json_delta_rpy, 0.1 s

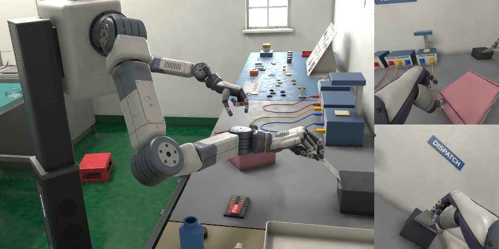R 500 -502 140, 56 -52 -65, 47 -44 76, 0, tips 15 42 124, 24 52 125, 6 53 125, -10 40 60, -21 40 55. L 589 -31 129, -18 -56 -81, -84 51 -16, 28, tips 15 -17 125, 15 -77 126, 6 -43 74, -10 -40 66, -22 -39 60. Base. Camera -353 -1232 657, 48 81 -35, 85 -53 -6

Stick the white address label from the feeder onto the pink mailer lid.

{"right": {"position": {"x": -0.5, "y": 23.5, "z": 4.3}, "rotation": {"roll": 0.1, "pitch": 0.1, "yaw": 2.8}}}
